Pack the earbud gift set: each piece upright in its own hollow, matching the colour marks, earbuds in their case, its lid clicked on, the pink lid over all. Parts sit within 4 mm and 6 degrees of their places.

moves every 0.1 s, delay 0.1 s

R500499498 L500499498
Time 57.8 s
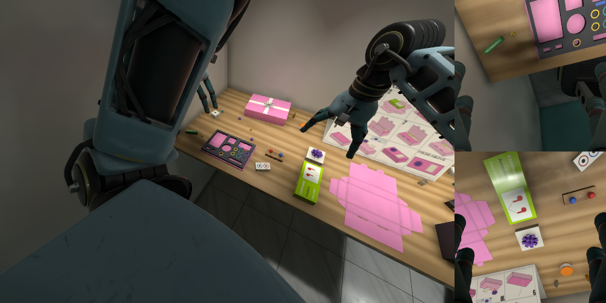C554 R574580319500600500429500570112t519434631i519566631m481566631r481434631e587542245 L477582365500600500571500429112t519566631i519434631m481434631r481566631e499498297 E545553

E492499
E471498
E440496
L500499499 E406494
E377493
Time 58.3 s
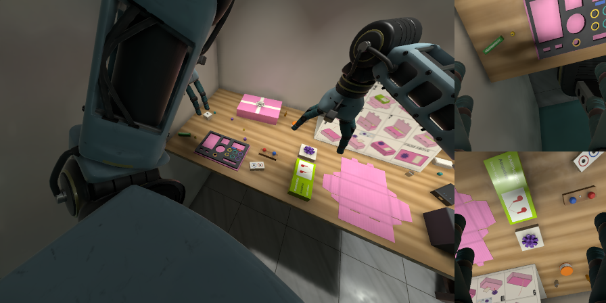C553 R565580324500600500423500564112t519434631i519566631m481566631r481434631e585542253 L464582361500600500577500436112t519566631i519434631m481434631r481566631e493498296 E540553

E355491
E344491
E344490
E356491
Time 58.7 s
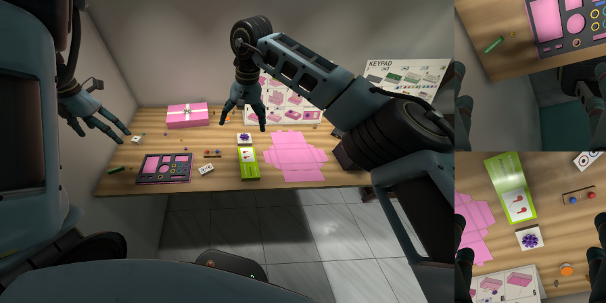C551 R505581342500600500401500514112t519434631i519566631m481566631r481434631e560543291 L400582321500600500599500486112t519566631i519434631m481434631r481566631e459499280 E508551

E378492
E409495
E445497
hold
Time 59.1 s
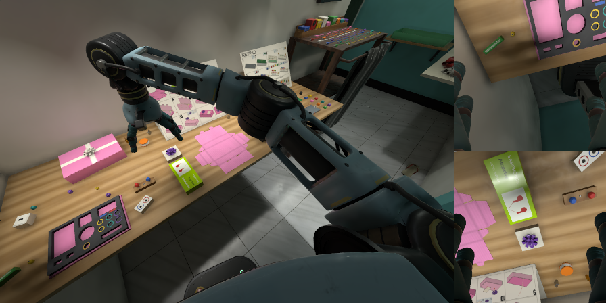C549 R449582328500600500407500464112t519434631i519566631m481566631r481434631e522544311 L368583258500600500593500536112t519566631i519434631m481434631r481566631e439499252 E479549

hold
hold
hold
hold
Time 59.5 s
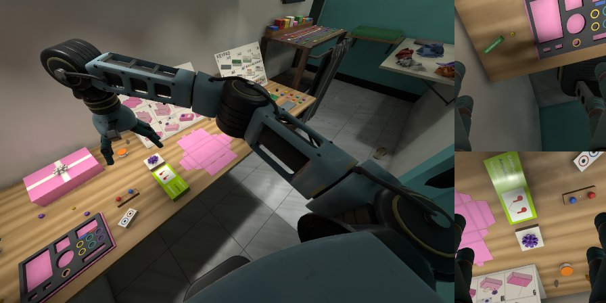C549 R436582320500600500413500451112t519434631i519566631m481566631r481434631e510544312 L365583239500600500587500549112t519566631i519434631m481434631r481566631e436499242 E471549

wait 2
B501497501
B504491503
R502500500 B507484505
B510477506
B513471508
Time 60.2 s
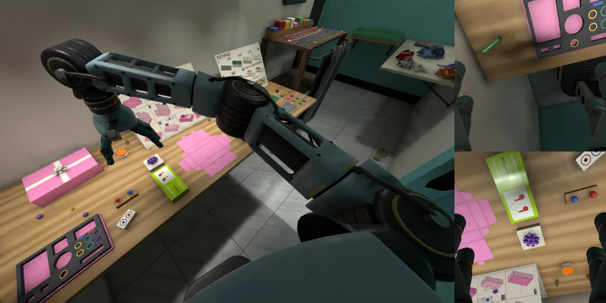C549 R436582320500600500413500451112t519434631i519566631m481566631r481434631e511544313 L365584240500600500587499549112t519566631i519434631m481434631r481566631e437500243 E471549

B516465510
B518459512
B520453513
B523448514
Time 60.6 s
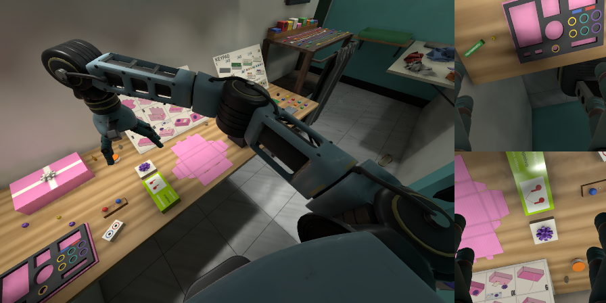C549 R436582320500600500413500451112t519434631i519566631m481566631r481434631e511544313 L365583240500600500587500549112t519566631i519434631m481434631r481566631e437500243 E471549

B525444516
B527441517
B528438518
B529435518
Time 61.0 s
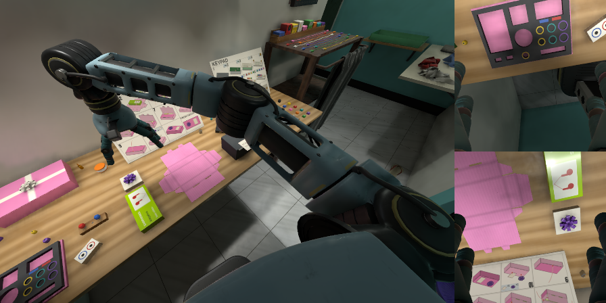C549 R436582320500600500413500451112t519434631i519566631m481566631r481434631e510544313 L365583240500600500587500549112t519566631i519434631m481434631r481566631e436500243 E471549

B530432519
B531431520
B532430520
B532430520
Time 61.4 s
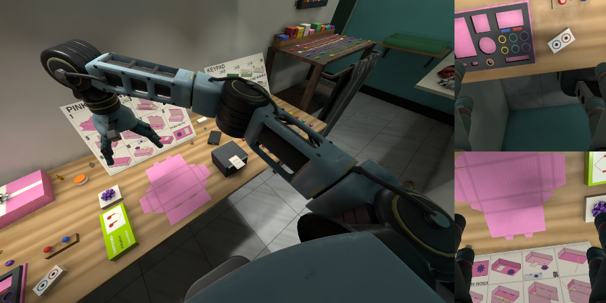C549 R436582320500600500413500451112t519434631i519566631m481566631r481434631e510544313 L365583239500600500587500549112t519566631i519434631m481434631r481566631e436500243 E471549

B531431519
B530433519
B529435519
B528437518
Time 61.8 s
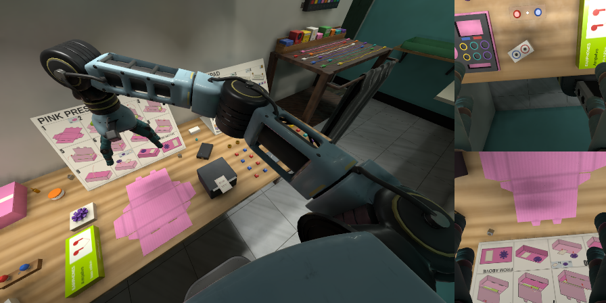C549 R436582320500600500413500451112t519434631i519566631m481566631r481434631e512544315 L365583239500600500587500549112t519566631i519434631m481434631r481566631e438499244 E471549

B527440517
B525444516
B523449515
B521454513
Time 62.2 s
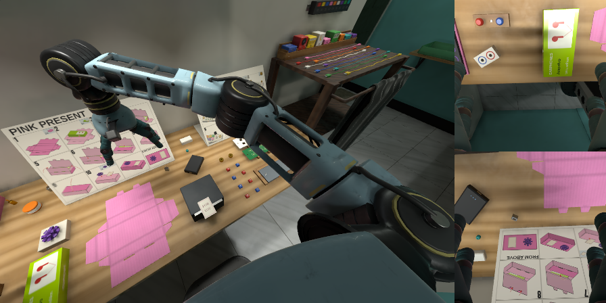C549 R436582320500600500413500451112t519434631i519566631m481566631r481434631e511544314 L364583239500600500587500549112t519566631i519434631m481434631r481566631e437499244 E471549

B519459511
B516465510
B512471509
B509477507
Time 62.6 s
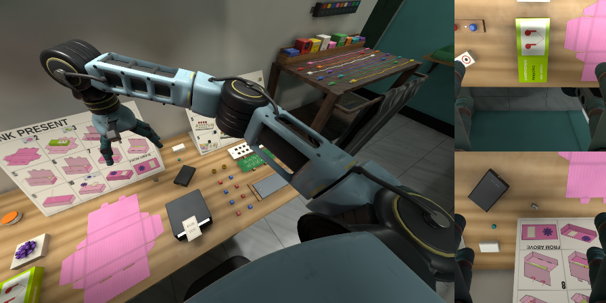C549 R436582319500600500413500451112t519434631i519566631m481566631r481434631e510544312 L365583239500600500587500549112t519566631i519434631m481434631r481566631e436499242 E471549

B507483504
B505490502
hold
hold
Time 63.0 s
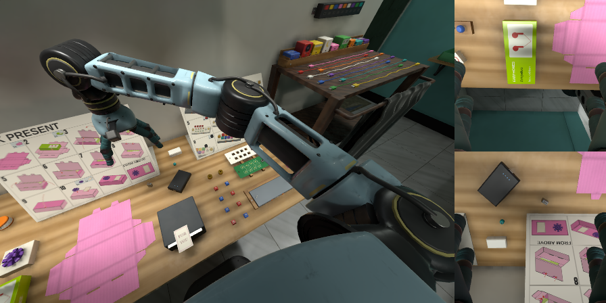C549 R436582319500600500413500451112t519434631i519566631m481566631r481434631e510544312 L364583239500600500587500549112t519566631i519434631m481434631r481566631e435499242 E471549

hold
hold
hold
hold
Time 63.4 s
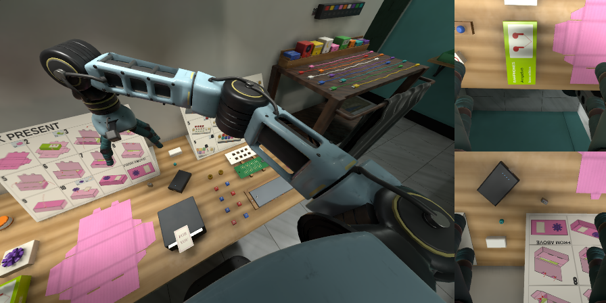C549 R436582320500600500413500451112t519434631i519566631m481566631r481434631e510544313 L365583239500600500587500549112t519566631i519434631m481434631r481566631e436499243 E471549

hold
hold
hold
R495499498500497500500t500509500i500491500m500491500r500509500 L498499504501500501500t500490500i500510500m500510500r500490500
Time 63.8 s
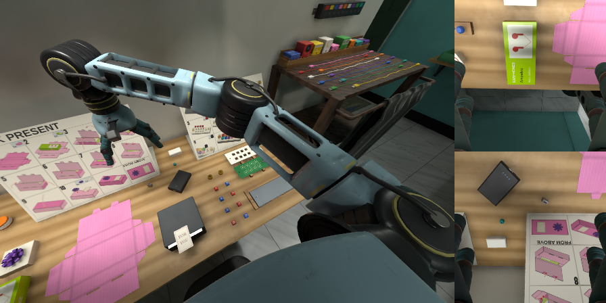C549 R436582320500600500413500451112t519434631i519566631m481566631r481434631e510544312 L365583239500600500587500549112t519566631i519434631m481434631r481566631e436499242 E471549

R489502497500493500500t500512500i500488500m500488500r500512500 L493499511502500501500t500488500i500512500m500512500r500488500
R484517497500484500500t500511500i500489500m500489500r500511500 L483499522505500503500t500489500i500511500m500511500r500489500
R484535497500475500500t500511499i500490499m500490499r500510499 L474500532508500504500t500489500i500511500m500511500r500489500e484512509
R490550499500465501500t500511500i500489500m500489500r500511500 L466500543512500507500t500489500i500511500m500511500r500489500
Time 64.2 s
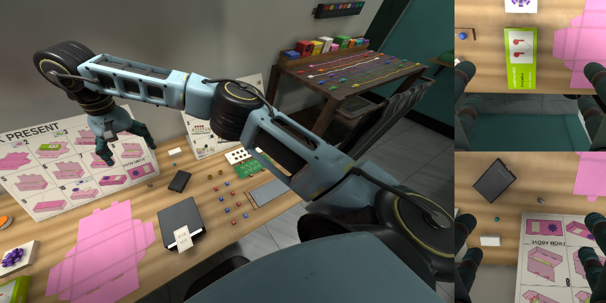C549 R432583319501600500417500445094t519445631i519555632m481555632r481445632e506544309 L362583243499600502587500549094t519555631i519444631m481444631r481555631e434500243 E471549

R496557502500459501500t500511500i500489500m500489500r500511500 L461500550515500509500t500490500i500511500m500511500r500489500
R501559505500456501500t500512500i500488500m500488500r500512500 L459500554518500510500t500493500i500512500m500512500r500488500e473510498
R503560505500456501500t500512500i500489500m500489500r500511500 L458502554520500511500t500498500i500503500m500503500r500497500e471511496
R502560504501459501500t500512500i500489500m500489500r500511500 L458508552521500512500t500490499i500513499m500513499r500487499e472519502
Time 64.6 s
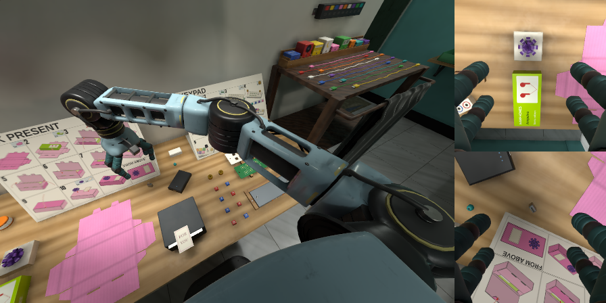C549 R430602320501600499449500414068t519459631i519543631m481543631r481457631e505553308 L349584259491598517587500549070t519543631i519457631m481457631r481543632e427505245 E471549

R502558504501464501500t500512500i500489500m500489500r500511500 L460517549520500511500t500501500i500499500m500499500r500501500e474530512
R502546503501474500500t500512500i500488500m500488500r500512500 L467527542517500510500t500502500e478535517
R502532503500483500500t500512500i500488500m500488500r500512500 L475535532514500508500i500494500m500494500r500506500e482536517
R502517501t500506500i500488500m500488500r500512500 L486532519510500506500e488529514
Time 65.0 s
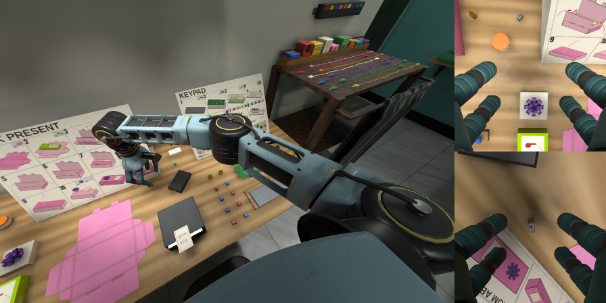C549 R430622321500600500491500400040t519474631i519530632m481530632r481469632e505562308 L334589276480591538588499548064t519541631i519461631m481461631r481539631e418513247 E471549

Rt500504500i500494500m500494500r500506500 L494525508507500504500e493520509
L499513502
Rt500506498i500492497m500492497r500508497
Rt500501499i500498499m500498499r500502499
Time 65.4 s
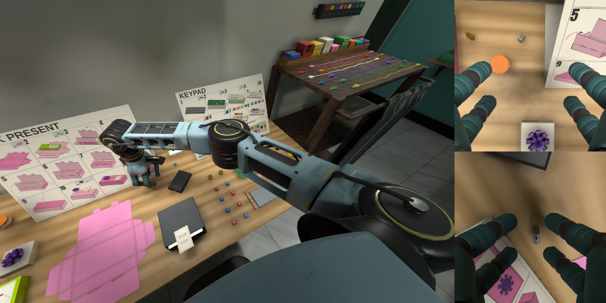C549 R430627322500600500498500400024t519481631i519521632m481521632r481479632e505564307 L330598281476586546588499548068t519542631i519458631m481458631r481542631e415521251 E471549

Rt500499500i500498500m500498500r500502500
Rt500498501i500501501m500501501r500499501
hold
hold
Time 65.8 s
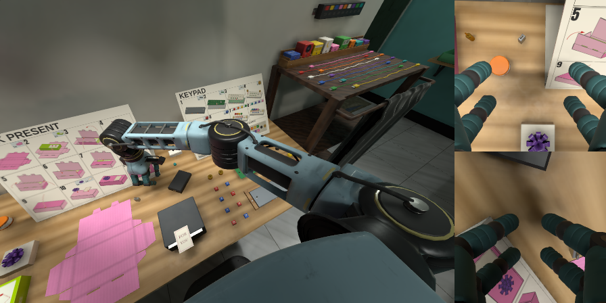C549 R430627322500600500498500400020t519482631i519518631m481518631r481482631e505564307 L330599281475585546588499548068t519542631i519458631m481458631r481542631e414521251 E471549

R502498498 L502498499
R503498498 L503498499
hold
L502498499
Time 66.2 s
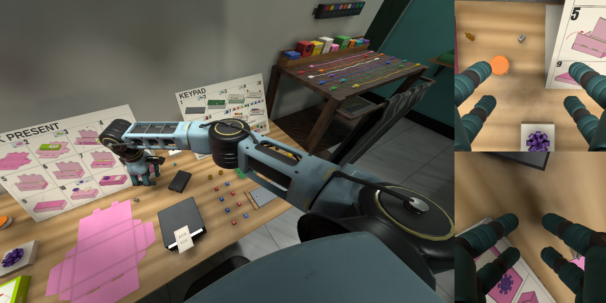C549 R430626321500600500498500400020t519482631i519518631m481518631r481482631e505564307 L330599281475585546588499548068t519542631i519458631m481458631r481542631e415521251 E471549

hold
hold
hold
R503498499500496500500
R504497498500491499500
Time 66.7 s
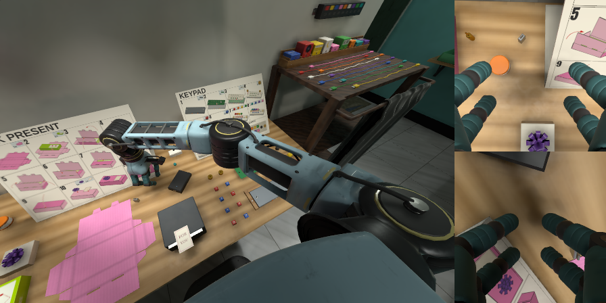C549 R430626321500600500498500400020t519482631i519518631m481518631r481482631e505564308 L330598281475585546588499548068t519542631i519458631m481458631r481542631e415521251 E471549

R505496496500483498500
R504496494501475497500
R503496493501468496500
R501496494502463495500
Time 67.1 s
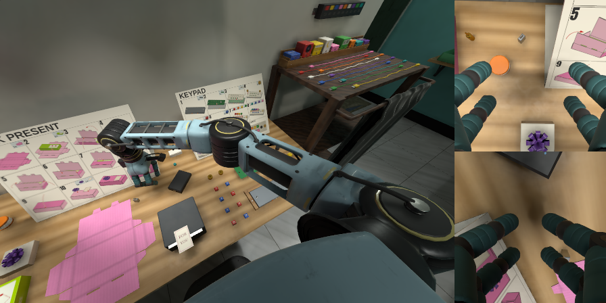C549 R431625321502600500515500401020t519482631i519518631m481518631r481482631e506563308 L330598281475585546588499548068t519542631i519458631m481458631r481542631e415521251 E471549

R499497496502461495500
R498498496503460495500
R496498497504460495500
R495498496505460496500
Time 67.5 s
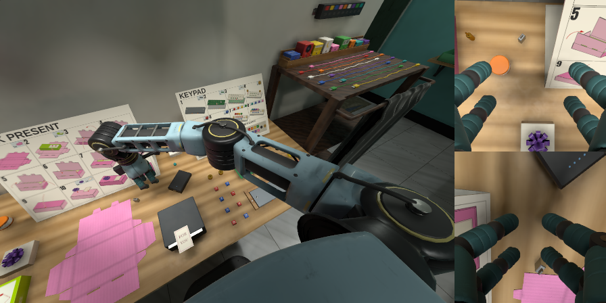C549 R430624319507600506562500421020t519482631i519518631m481518631r481482631e503562305 L330598281475585546588499548068t519542631i519458631m481458631r481542631e415521251 E471549

R494498497505461497500
R493498496505461497500
R492498496505460498500
R491498495506460498500
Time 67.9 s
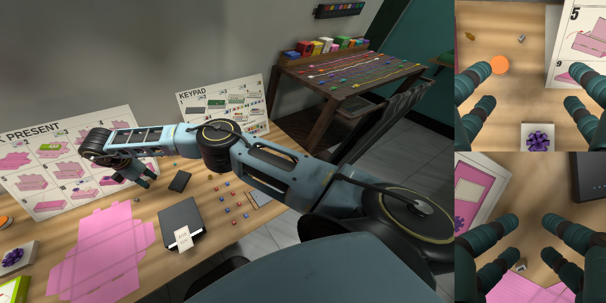C549 R428624318507599515591500458020t519482631i519518631m481518631r481482631e500561302 L330598281475585546588499548068t519542631i519458631m481458631r481542631e415521251 E471549

R491498495506460499500
R490498495506461500500
R490498494505461501500
R489499494505461501500
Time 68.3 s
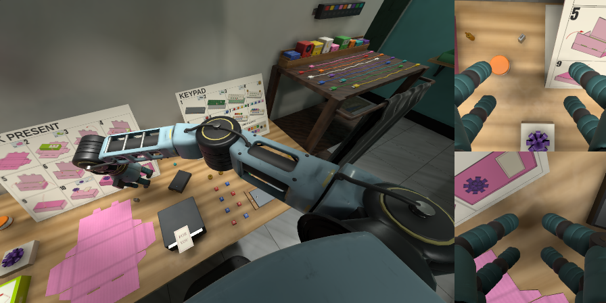C549 R424624317499597523600500505020t519482631i519518631m481518631r481482631e500559303 L330598281475585546588499548068t519542631i519458631m481458631r481542631e415521251 E471549

R490499493506460502500
R490499492505460503500
R492499491505460503500
R493499491504461504500
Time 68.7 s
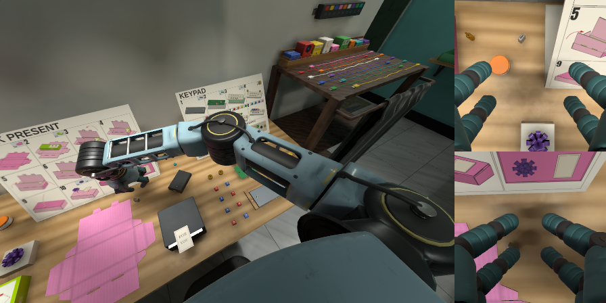C549 R419623315485595526586500551020t519482631i519518631m481518631r481482631e503559306 L330598281475585546588499548068t519542631i519458631m481458631r481542631e415521251 E471549

R495499490504461504500
R496499489503461505500
R497499489503460505500
R497500488502460505500
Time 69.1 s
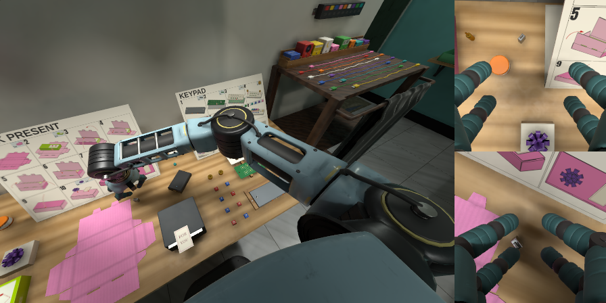C549 R416623311469593520554500584020t519482631i519518631m481518631r481482631e508558310 L330598281475585546588499548068t519542631i519458631m481458631r481542631e415521251 E471549

R497501488502463505500
R498502489501467505500
R499502492500474504500
R500502495500482503500
